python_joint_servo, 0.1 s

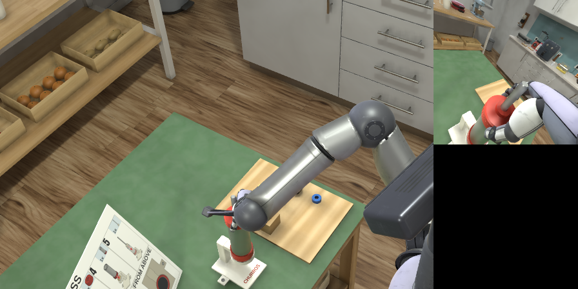R joints 147 15 37 110 -79 -74 155, 504 -117 245, 34 5 -94, 18 -98 1, 56, tips 11 4 104, 20 72 105, 5 73 105, -8 36 47. Torso joints 827. Base. Camera 52 589 1401, 38 -56 -73, -89 -44 -12
arm.servo_j([2.572, 0.265, 0.638, 1.922, -1.381, -1.291, 2.703])
arm.gripper.move(0.056)
arm.move_thumb(0.011, 0.004, 0.104)
arm.move_index(0.020, 0.072, 0.105)
arm.move_middle(0.005, 0.073, 0.105)
arm.move_ring(-0.008, 0.036, 0.047)
torso.move(0.827)
base.move(0.000, 0.000, 0.000)

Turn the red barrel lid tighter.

arm.servo_j([2.650, 0.486, 0.586, 2.112, -1.672, -1.025, 2.390])
arm.gripper.move(0.061)
arm.move_thumb(0.011, 0.000, 0.104)
arm.move_index(0.020, 0.076, 0.105)
arm.move_middle(0.005, 0.075, 0.105)
arm.move_ring(-0.008, 0.035, 0.047)
torso.move(0.829)
